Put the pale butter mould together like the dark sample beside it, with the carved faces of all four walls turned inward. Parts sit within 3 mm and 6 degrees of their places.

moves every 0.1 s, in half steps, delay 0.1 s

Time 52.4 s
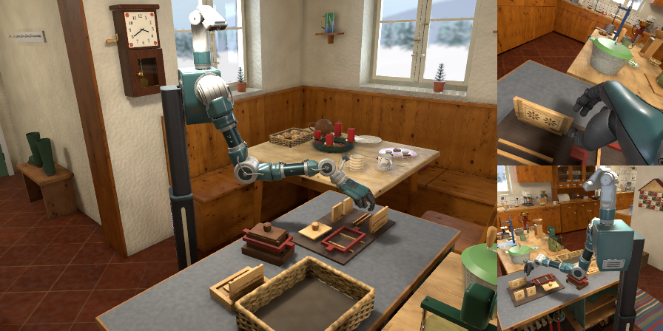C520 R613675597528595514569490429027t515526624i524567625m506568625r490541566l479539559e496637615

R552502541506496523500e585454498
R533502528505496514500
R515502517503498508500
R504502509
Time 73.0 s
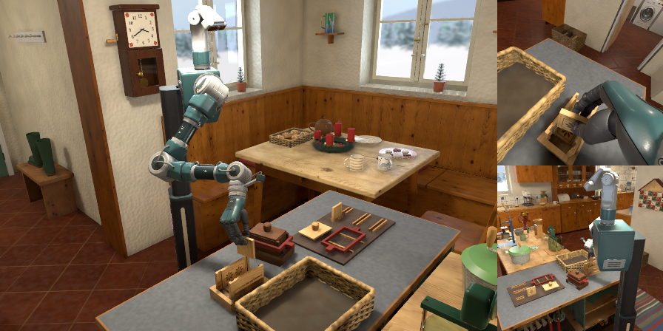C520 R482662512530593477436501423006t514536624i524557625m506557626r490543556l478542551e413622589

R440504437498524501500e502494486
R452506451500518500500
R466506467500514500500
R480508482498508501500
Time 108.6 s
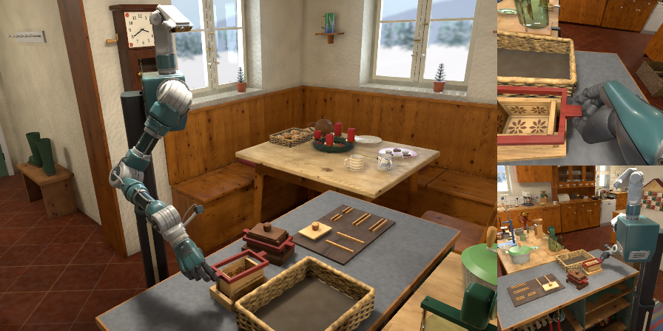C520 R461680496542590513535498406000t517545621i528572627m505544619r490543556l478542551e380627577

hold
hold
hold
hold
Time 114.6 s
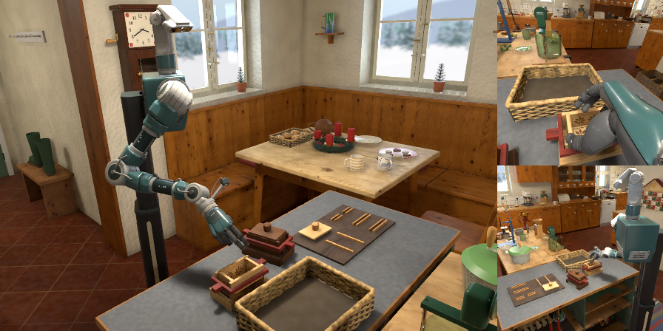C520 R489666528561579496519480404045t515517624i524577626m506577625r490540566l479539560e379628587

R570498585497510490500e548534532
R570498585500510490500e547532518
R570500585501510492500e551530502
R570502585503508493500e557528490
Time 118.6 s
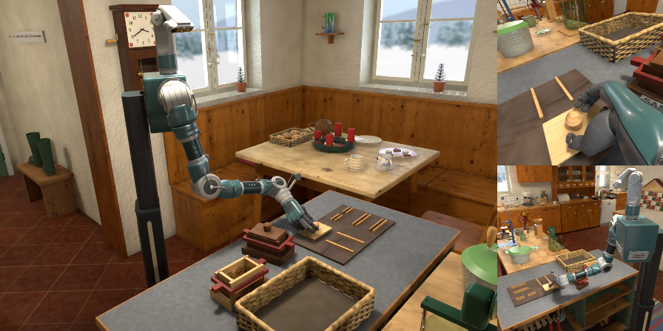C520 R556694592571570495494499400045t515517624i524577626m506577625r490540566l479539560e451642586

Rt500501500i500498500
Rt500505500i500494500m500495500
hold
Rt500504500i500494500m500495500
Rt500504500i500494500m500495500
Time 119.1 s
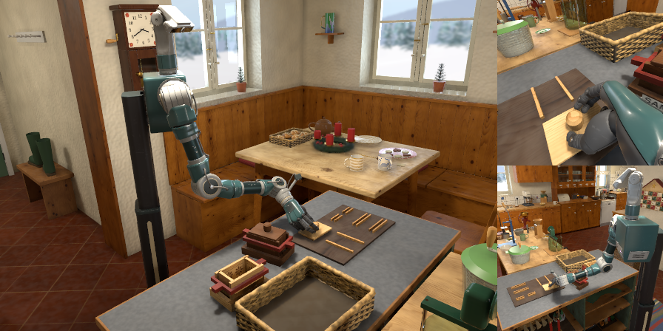C520 R556694592571570495494499400037t515521624i524571626m507573625r490540566l479539560e451642586

Ri500494500m500495500
Rt500504500i500494500m500495500
R498498501t500504500i500499499m500495500
Rt500499500m500495500
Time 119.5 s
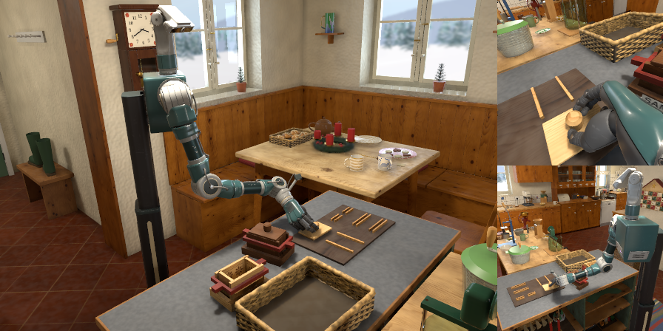C520 R556694592571570495494499400028t515524624i524566626m507568625r490540566l479539560e451642586

Rm500495500
Rm500495500
Rt500507499i499498500m499499499r500500499
Rt501514497i499495499m499497498r500500497l500500498
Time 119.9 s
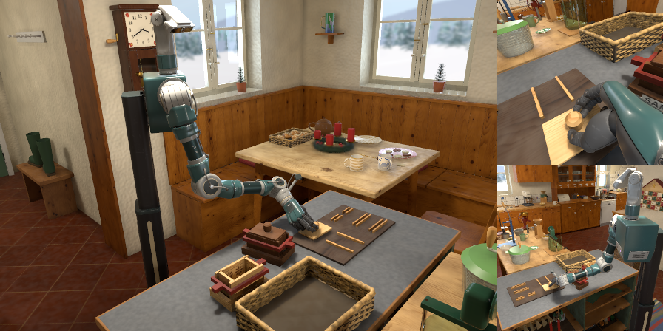C520 R556694592571570495494499400026t515523624i524566625m507563625r490540566l479539560e451642586

Rt501520495i499492498m499494497l501500497
Rt501517496m500493497r500500497
Ri499491498m500492497r500500497l501501497
Rr500500497
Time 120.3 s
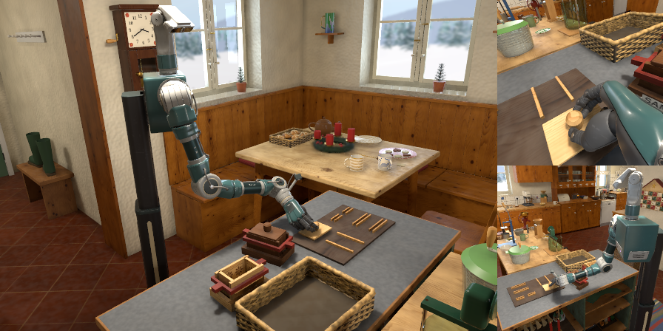C520 R556694592571570495494499400023t515526624i524565625m506563625r491540561l479540555e451642586

Rr500500497l500500498
Rt501511497i499494498m500495498r500500497l500500498
Rl500500498
R498482501r500501498l500501498
R497458500l500501498
R490430490e490500475
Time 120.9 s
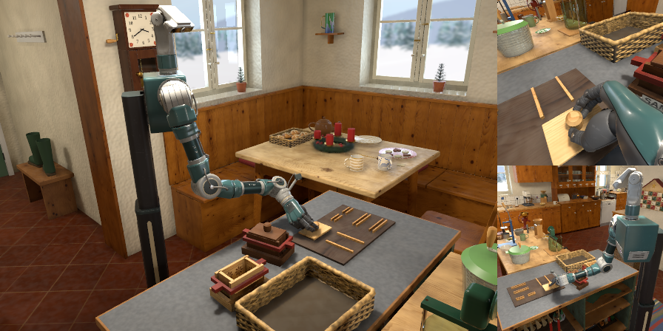C520 R556691592571570496494499400023t515526624i524565625m506563625r491540558l479540553e450642585

R479412478t501511498r499501499l500501499e482498461
R470408462t502513497i499493498e471498454
R458420446t502515497i499492498m500494498r499501499e461498447
R447438434t502517496m500493498r500501499e453494438
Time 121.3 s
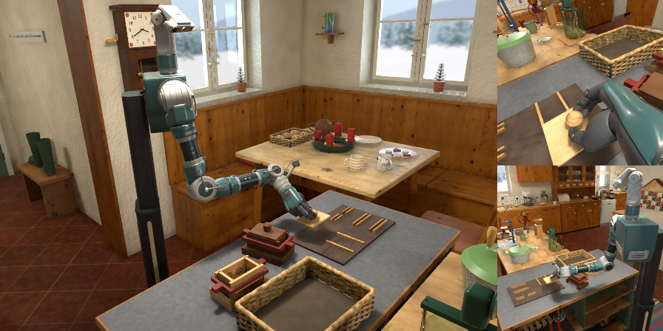C520 R551674586571570496494500400023t515526624i524565625m506563625r490541557l478541551e443642575

R440452427e443490432
R436464423i499491498m499492497r500502499e437484430
R436474418e432476431
R434482417e428470431
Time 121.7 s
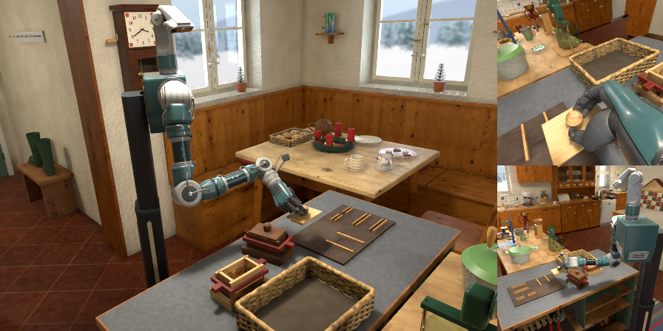C520 R538664570571570496495500400023t515527624i524565625m506563625r490543556l478541551e429639560

R432488416e425464434
R430492415e423456438
R432496416e422450443
R432498416e422444450
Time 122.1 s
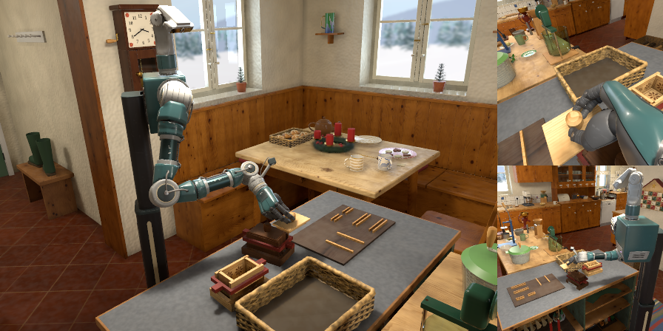C520 R524662551571570496495500400023t515527624i524565626m506563625r490543556l478541551e412629547

R432498416e423440455
R432500416e425436461
R432500416e428436469
R432502416500502500500e425450495
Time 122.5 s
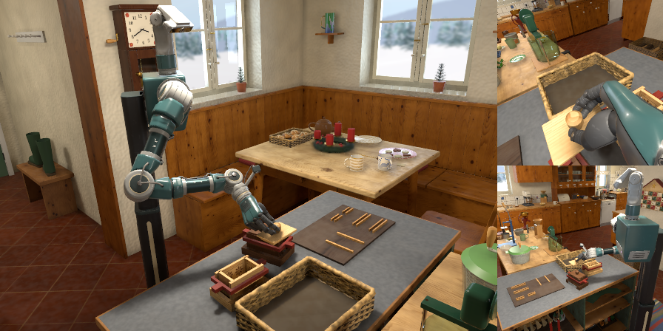C520 R510662533571570496495500400023t515527624i524565626m506563625r490543556l478541551e396616539

R433504418e425464520
R439506426e436478531
R449506440i498490497m500493498e452488530
R465506459e470498524
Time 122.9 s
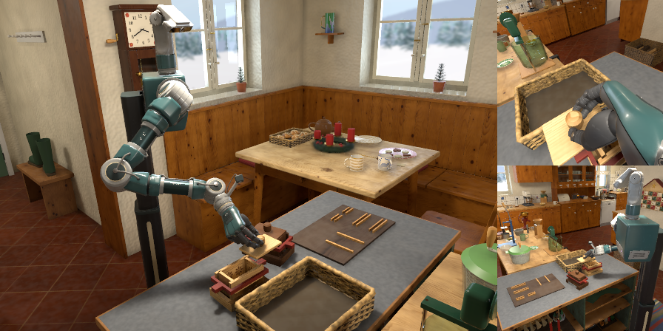C520 R496663516571570496495500400023t515527624i524565626m506563625r490543556l478541551e382610544

R480506475e484504519
R492506489e494506512
R498504497e499504506
R500502500500500500500e501502502
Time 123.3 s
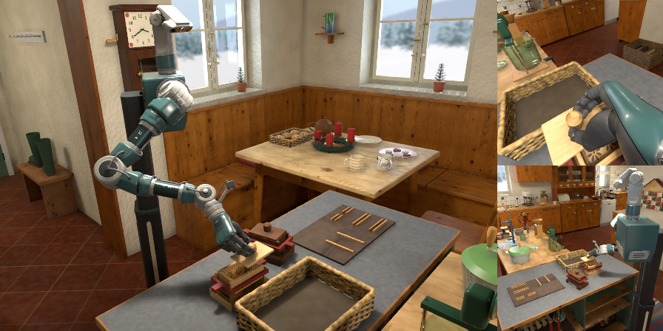C520 R492665511571570496495500400023t515527624i523565625m506563625r490543556l478541551e379611547

hold
hold
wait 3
R504500505
hold
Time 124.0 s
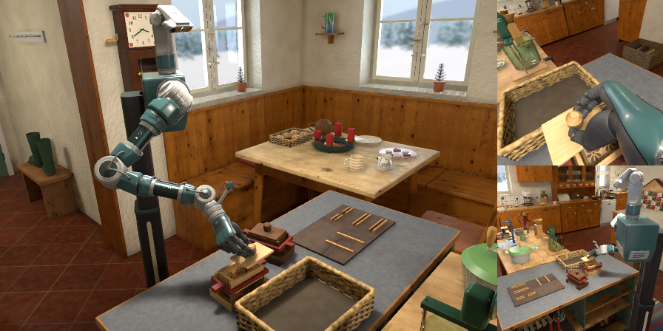C520 R492665510571570496495500400023t515527624i523565625m506563625r490543556l478541551e380611547

hold
R498500501
R484502502
R467504502500502503500
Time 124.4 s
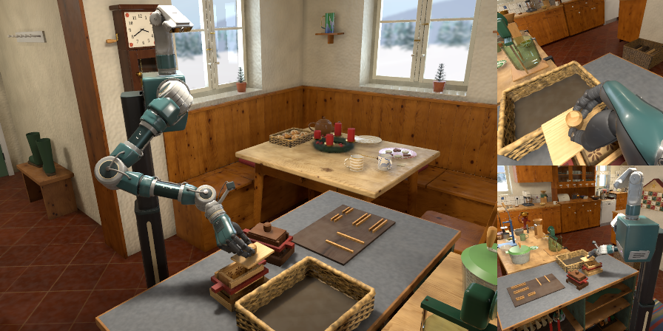C520 R492665511571570496495500400023t515527624i523565625m506563625r490543556l478541551e379611548

R458508503500504503500
R459512505498504501500e476502535
R466520505498504501500e482516543
R478524504e491518536
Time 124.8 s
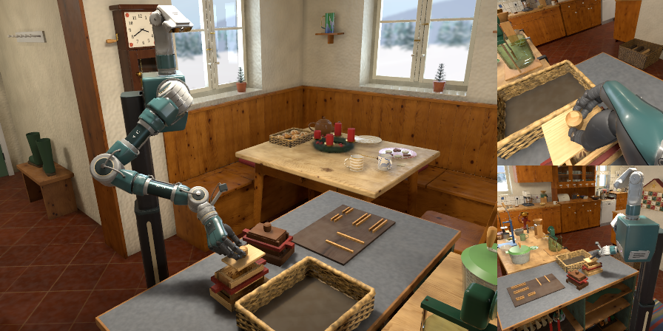C520 R483668511570571494492499400023t515527624i523565625m506563625r490543556l478541551e373611556

R490516503
hold
R501500502
hold
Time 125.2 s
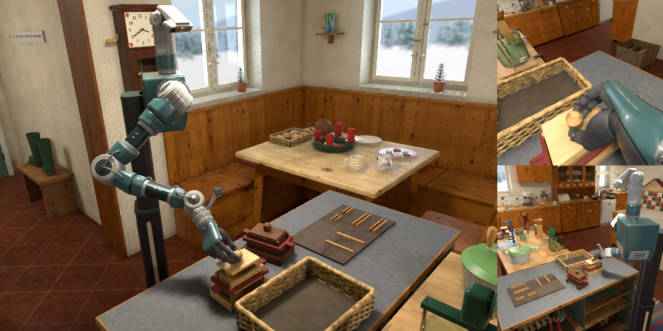C520 R481671511569572493492499400023t515527624i523565625m506563625r490543556l478541551e373613558

hold
R502502503
R502506503
R501510502
R500510503
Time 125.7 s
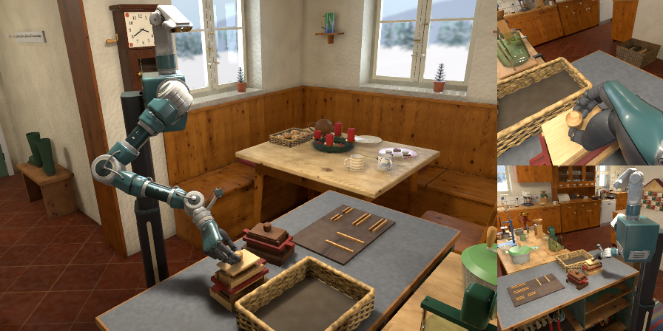C520 R481672511570572494492499400023t515527624i523565625m506563625r490543556l478541551e373614559

R500508503
R500508503
R502508503
R502508503
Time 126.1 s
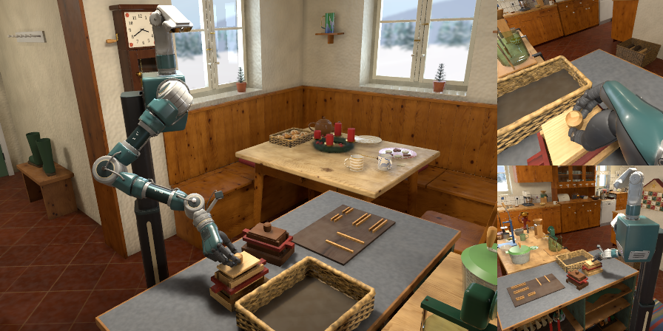C520 R481674511569572493492499400023t515527624i523565625m506563625r490543556l478541551e374615560

R501508502
R500508503
hold
hold
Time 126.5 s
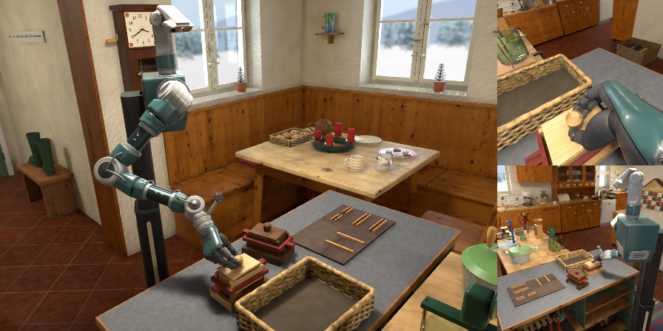C520 R481676511569572493492499400023t515527624i523565625m506563626r490543556l478541551e374616561

hold
Rt501508498i499495498m500497498
Rt501500500i500500501m500499500
R501496502t500499500i500501500m500501500
Rt500499500i500502500m500502500
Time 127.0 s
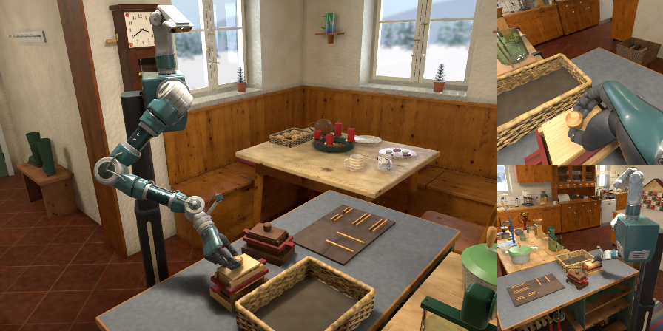C520 R481676511569572493492499400025t515525625i523566626m506564626r490543556l478541551e374616561

Rt500499500m500502500
Rt500498500i500503500m500503500
Rt500493500i500508500m500510500r500498503l500499502
Rt500492500i500509500m500511500r500499503l501498505
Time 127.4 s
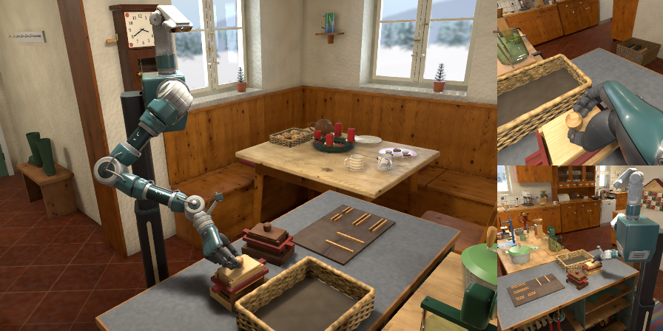C520 R481675511570572493492499400030t515523625i523569626m506567626r490543556l478541551e374616561

Rt500495500r500498506l500499504
hold
Rt500501500i500499500m501500500l500500502
R491486504t500496500i500504500m500505500r500500502
